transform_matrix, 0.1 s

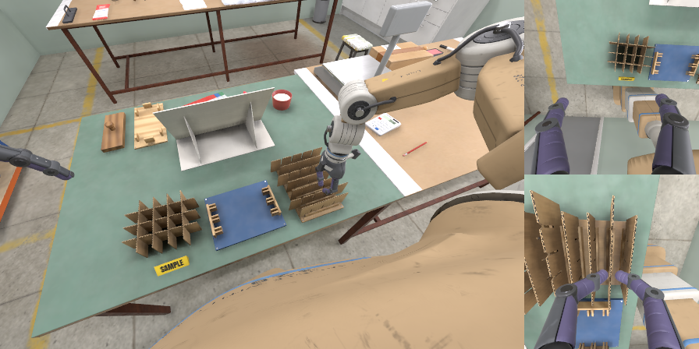R 310 -360 112, -5 0 -100, -99 9 5, 10, tips 0 -13 146, 0 13 147. L 384 255 415, 0 0 -100, 0 -100 0, 126, tips 0 75 146, 0 -74 147. Base. Head -25 55. Camera 82 -31 676, 52 -24 -82, -42 -91 0
right matrix: -0.088 -0.995 -0.049 0.310 -0.996 0.088 0.005 -0.360 0.000 0.049 -0.999 0.112; gripper: 0.010; thumb: 0.000 -0.013 0.146; index: 0.000 0.013 0.147
left matrix: 1.000 0.001 -0.001 0.384 0.001 -1.000 0.001 0.255 -0.001 -0.001 -1.000 0.415; gripper: 0.126; thumb: 0.000 0.075 0.146; index: 0.000 -0.074 0.147
base: 0.000 0.000 0.000
head: -0.435 0.959

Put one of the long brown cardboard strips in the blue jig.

right matrix: -0.089 -0.995 -0.045 0.310 -0.996 0.088 0.008 -0.360 -0.004 0.045 -0.999 0.103; thumb: 0.000 -0.014 0.146; index: 0.000 0.013 0.146
left matrix: 1.000 0.001 -0.001 0.384 0.001 -1.000 0.002 0.255 -0.001 -0.002 -1.000 0.415
